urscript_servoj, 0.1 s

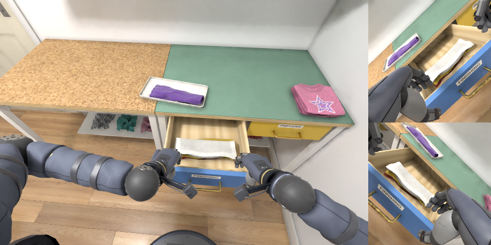R joints 1 50 -39 140 9 -72 50, 366 -164 833, 6 5 -100, 97 21 7, 50, tips 15 14 124, 21 80 125, 4 79 125, -13 80 122, -27 82 109. L joints 53 39 -97 136 7 -87 89, 362 62 834, 6 -5 -100, -98 20 -7, 50, tips 15 -14 124, 21 -79 125, 4 -80 125, -13 -80 122, -27 -82 109. Torso joints 697. Base. Head 5 52. Camera 126 6 1401, 61 5 -79, 9 -100 0
servoj([0.0253, 0.8760, -0.6889, 2.4456, 0.1540, -1.2566, 0.8751]) # right
rq_move(121) # right
set_thumb([0.015, 0.014, 0.124]) # right
set_index([0.021, 0.080, 0.125]) # right
set_middle([0.004, 0.079, 0.125]) # right
set_ring([-0.013, 0.080, 0.122]) # right
set_little([-0.027, 0.082, 0.109]) # right
servoj([0.9208, 0.6743, -1.6966, 2.3702, 0.1217, -1.5180, 1.5489]) # left
rq_move(121) # left
set_thumb([0.015, -0.014, 0.124]) # left
set_index([0.021, -0.079, 0.125]) # left
set_middle([0.004, -0.080, 0.125]) # left
set_ring([-0.013, -0.080, 0.122]) # left
set_little([-0.027, -0.082, 0.109]) # left
set_torso([0.697])
set_base([0.000, 0.000, 0.0000])
set_head([0.0863, 0.9064])

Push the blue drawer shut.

servoj([-0.0022, 0.8796, -0.6896, 2.4573, 0.1189, -1.2510, 0.8914]) # right
rq_move(138) # right
set_thumb([0.015, 0.019, 0.124]) # right
set_index([0.021, 0.076, 0.125]) # right
set_middle([0.004, 0.075, 0.125]) # right
set_ring([-0.013, 0.076, 0.122]) # right
set_little([-0.027, 0.078, 0.109]) # right
rq_move(120) # left
set_index([0.021, -0.079, 0.126]) # left
set_base([0.000, 0.000, 0.0001])
